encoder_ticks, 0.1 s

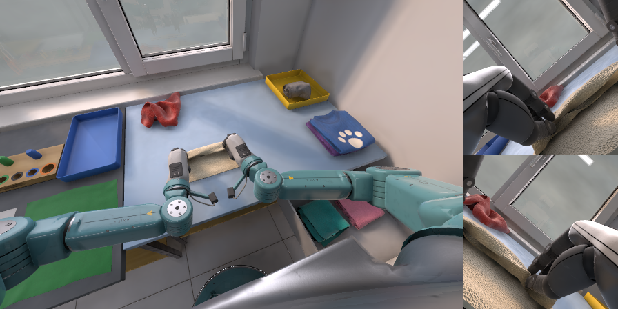R joints 41 43 -70 120 -42 -64 90, 550 -134 742, 67 9 -73, 73 4 68, 0, tips 15 36 125, 21 51 126, 3 50 126. L joints 72 21 -105 109 -29 -89 105, 552 16 742, 67 -9 -74, -74 4 -68, 0, tips 15 -36 124, 22 -49 125, 4 -51 126. Torso joints 163. Base. Head -20 54. Camera 203 -25 1203, 55 -20 -81, -34 -94 0
2520,2532,1253,3408,1575,1324,3072,0,15,36,125,21,51,126,3,50,126,2870,2283,853,3286,1721,1033,3238,0,15,-36,124,22,-49,125,4,-51,126,163,0,0,2048,1819,2668

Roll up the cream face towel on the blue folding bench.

2509,2531,1249,3400,1556,1326,3082,0,16,51,120,20,41,122,4,43,123,2860,2279,846,3279,1709,1027,3247,0,16,-49,120,20,-41,121,4,-46,123,163,0,0,2048,1820,2668
